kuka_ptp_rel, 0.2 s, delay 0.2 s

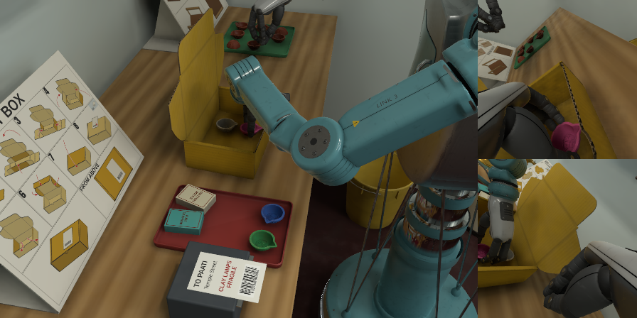R joints 60 66 -60 120 62 -48 19, 489 -219 174, 14 10 -98, 79 58 17, 0, tips 14 39 124, 21 48 125, 4 49 125. L joints 55 12 -63 78 64 -61 -28, 482 -40 30, 0 0 -100, -20 98 0, 43, tips 15 -16 125, 21 -74 126, 4 -74 126. Torso joints 315. Base. Camera 311 893 700, 16 -76 -64, -98 -21 0

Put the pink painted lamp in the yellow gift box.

L: PTP_REL {A1 -0.09, A2 -0.05, A3 -0.01, A4 -0.25, A5 0.02, A6 0.15, A7 -0.22}
L: GRIP(44.0)
L: SET_thumb({thumb_x 0.0, thumb_y 2.0, thumb_z 0.0})
L: SET_index({index_x 0.1, index_y -2.6, index_z 0.2})
L: SET_middle({middle_x 0.0, middle_y -2.1, middle_z 0.2})
